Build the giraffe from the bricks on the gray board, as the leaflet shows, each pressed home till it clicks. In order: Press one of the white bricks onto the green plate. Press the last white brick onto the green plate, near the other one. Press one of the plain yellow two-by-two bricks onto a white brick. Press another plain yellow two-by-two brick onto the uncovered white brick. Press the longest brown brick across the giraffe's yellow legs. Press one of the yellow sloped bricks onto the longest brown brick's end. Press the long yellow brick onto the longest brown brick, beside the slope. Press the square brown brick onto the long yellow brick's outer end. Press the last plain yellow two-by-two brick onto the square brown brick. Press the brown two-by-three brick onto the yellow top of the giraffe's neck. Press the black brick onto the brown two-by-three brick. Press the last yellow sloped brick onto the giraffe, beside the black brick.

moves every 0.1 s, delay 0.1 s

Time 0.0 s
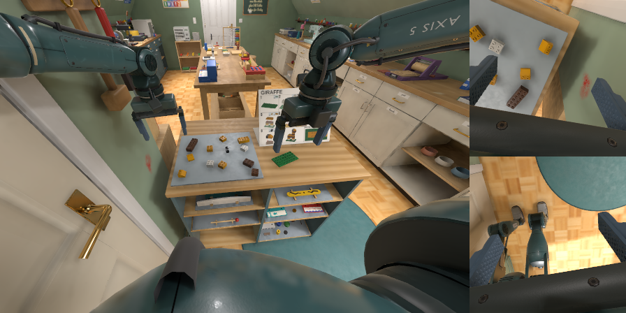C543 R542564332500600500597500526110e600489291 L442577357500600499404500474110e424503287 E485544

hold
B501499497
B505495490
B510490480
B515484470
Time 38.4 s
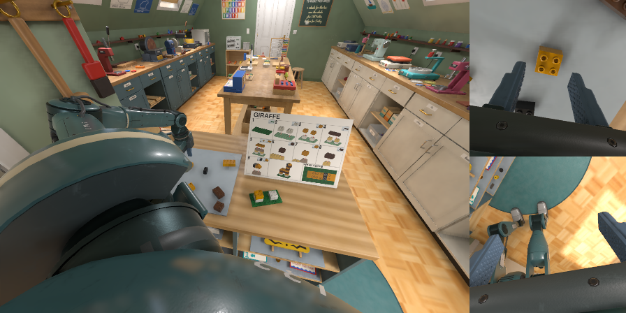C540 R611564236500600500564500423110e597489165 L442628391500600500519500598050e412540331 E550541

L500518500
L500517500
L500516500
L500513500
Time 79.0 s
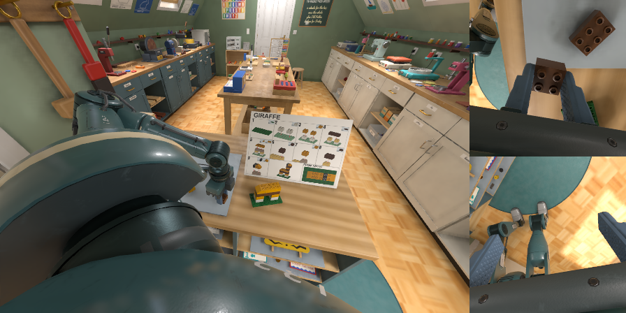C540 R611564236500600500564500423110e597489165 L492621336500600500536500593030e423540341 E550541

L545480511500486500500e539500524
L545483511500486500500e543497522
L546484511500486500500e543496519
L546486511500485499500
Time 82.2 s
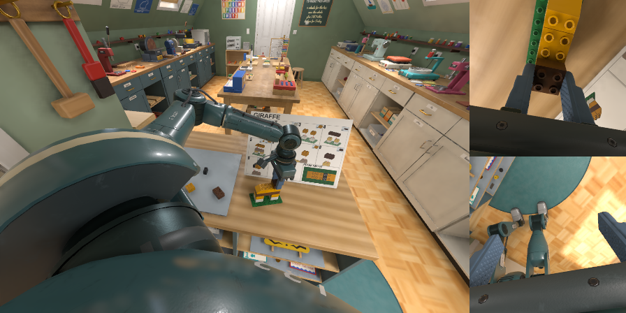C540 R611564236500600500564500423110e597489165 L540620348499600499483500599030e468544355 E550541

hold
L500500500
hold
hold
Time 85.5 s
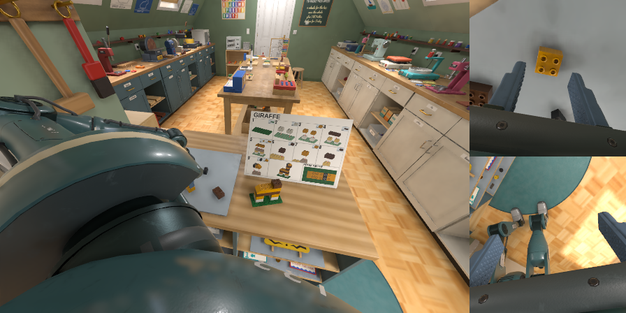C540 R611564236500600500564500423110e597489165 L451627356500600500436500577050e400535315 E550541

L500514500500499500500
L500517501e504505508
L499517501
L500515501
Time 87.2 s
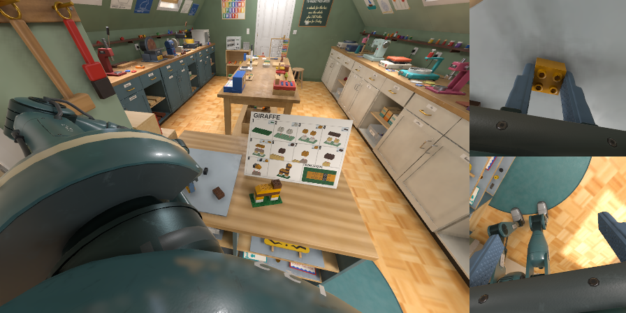C540 R611564236500600500564500423110e597489165 L451637356500600500435500576030e403537320 E550541

L508469499500502500500
L518462498500503500500e497502493
L532466497500505500500
L543473496500507500500
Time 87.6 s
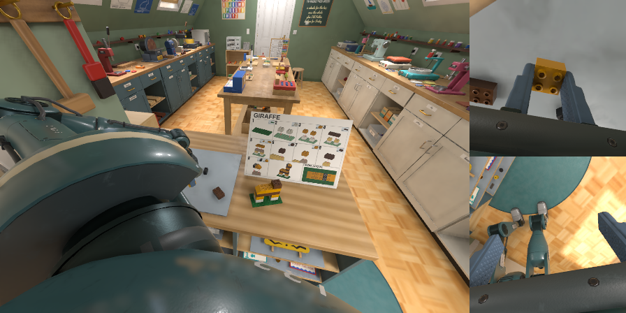C540 R611564236500600500564500423110e597489165 L456623356500600500438500578030e402536317 E550541

L549479495499509500500
L552482495499509500500
L552484495500509500500
L552484495500509500500
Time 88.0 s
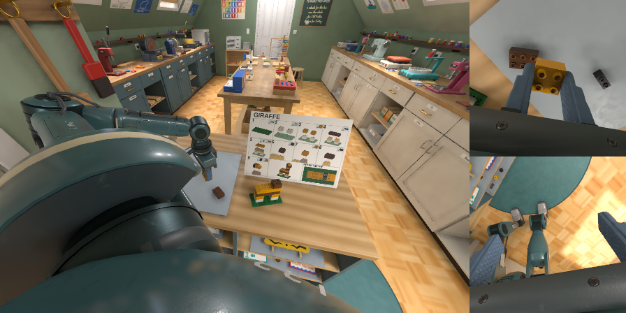C540 R611564236500600500564500423110e597489165 L478614354500600500449500586030e412538331 E550541

L551485495500509500500
L551486495500508500500
L552487494500509499500
L552487494499509499500e546498525
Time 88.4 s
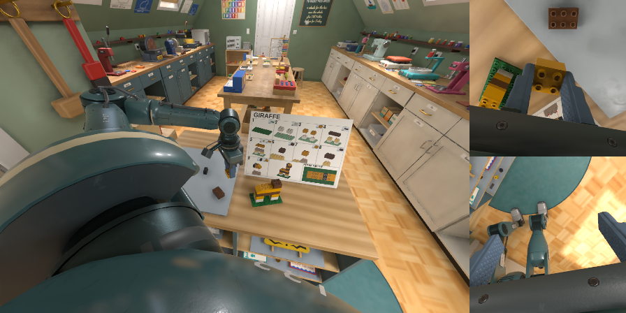C540 R611564236500600500564500423110e597489165 L498608352499600500459500591030e425539342 E550541

L553489495500509500500e550495523
L553492495500509500500
L551496495500509500500
L547501495500508499500
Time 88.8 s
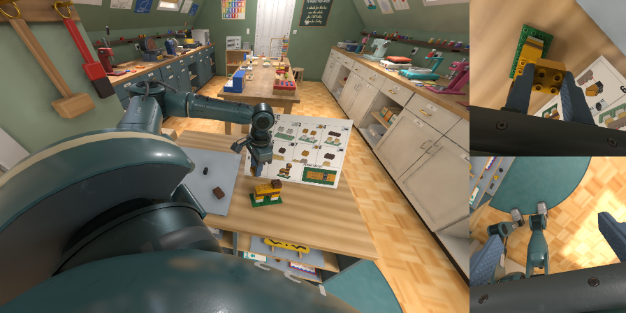C540 R611564236500600500564500423110e597489165 L524603350499600499474501596030e453538353 E550541

L539508496500506499500
L528513497500505499500
L516516498
L507517499500501500500
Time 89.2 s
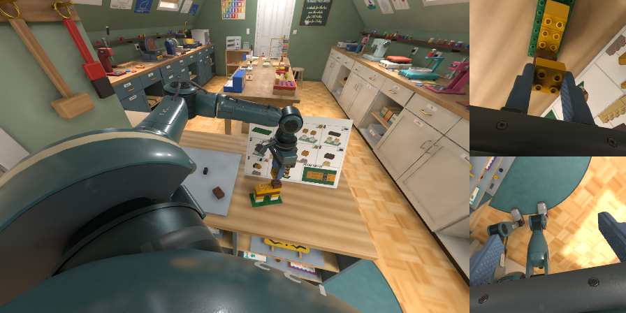C540 R611564236500600500564500423110e597489165 L539607348500600499483501598030e466540355 E550541

L502511500
hold
hold
hold
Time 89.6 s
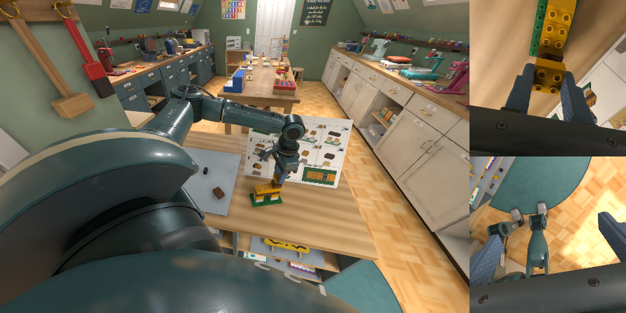C540 R611564236500600500564500423110e597489165 L540611348500600499483501599030e467542355 E550541

L499501500
L498502499501500499500
L498503499
L499504500
L500505500
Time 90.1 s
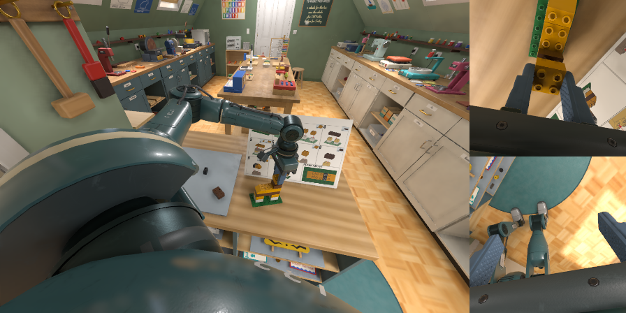C540 R611564236500600500564500423110e597489165 L540612348501600500483500599030e466542355 E550541

L500505500
L500507500
L500509500
L500511500
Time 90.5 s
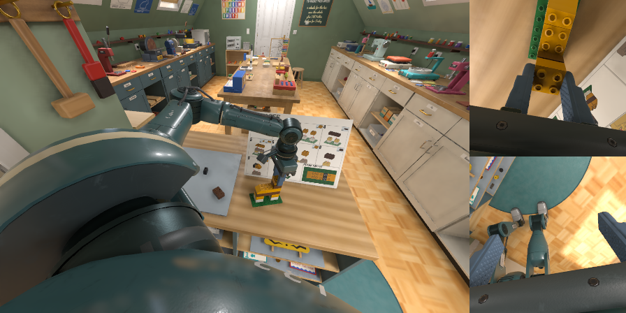C540 R611564236500600500564500423110e597489165 L540614348501600500483500599030e467543355 E550541

L500512500
L500513500
L500512500
L500507500
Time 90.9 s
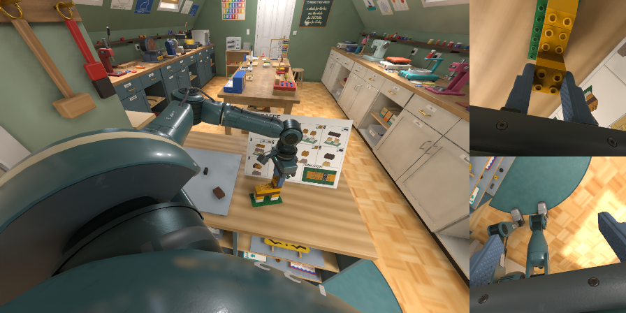C540 R611564236500600501564500423110e598489165 L540615348501600500483500599030e467543355 E550541

L500501500e501498500
L500500500e502497500
Le501499500
hold
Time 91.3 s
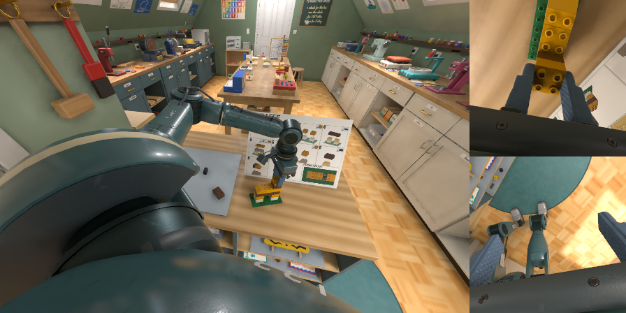C540 R611564236500600500564500423110e597489165 L540615348501600500483500599030e467543355 E550541

hold
L500500500500500500520
hold
hold
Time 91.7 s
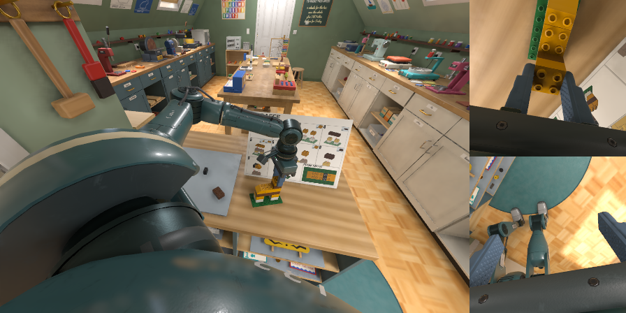C540 R611564236500600500564500423110e597489165 L540615348501600500483500599039e467543355 E550541

hold
L500499500
L500490500
L498481500500502500500
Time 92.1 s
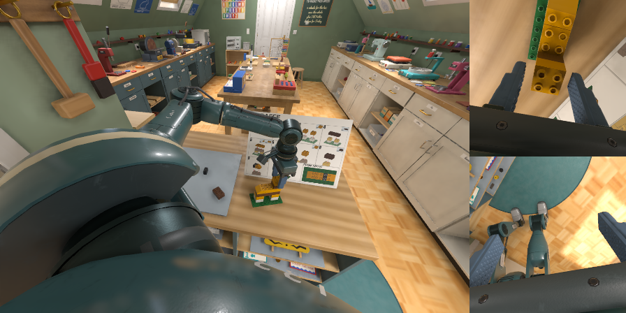C540 R611564236500600500564500423110e597489165 L540614348500600500483500599050e467542355 E550541

L487478501500507500500
L475480502500513500500
L468489502500516501500
L465498503500518501500
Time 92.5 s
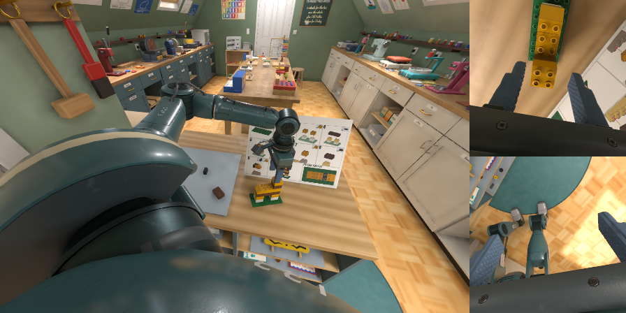C540 R611564236500600500564500423110e597489165 L532605348501600500497500600050e456539354 E550541

L464505503500519500500
L464509503500519500500
L464512503500519500500
L464513502500519501500
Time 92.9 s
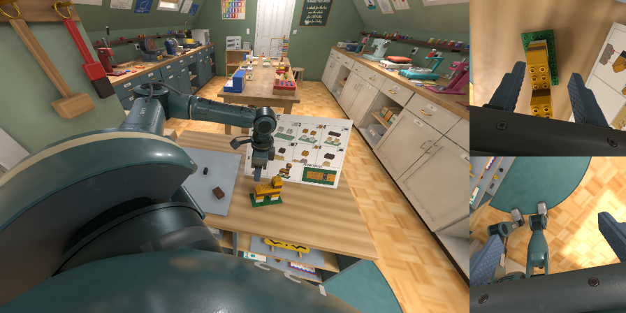C540 R611564236500600500564500423110e597489165 L517608349501600500526500597050e440540350 E550541

L464514503500519501500
L465515503500519500500
L463516503500519500500
L464516503500518500500
